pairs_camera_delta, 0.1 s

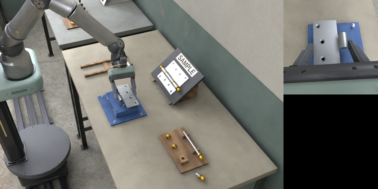R -74 0 1434, 19 98 0, -92 18 -35, 78. Base. Camera 1037, 1 -74 -68

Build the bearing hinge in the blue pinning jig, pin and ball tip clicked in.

position x=+0 y=+1 z=+1 grip=-10
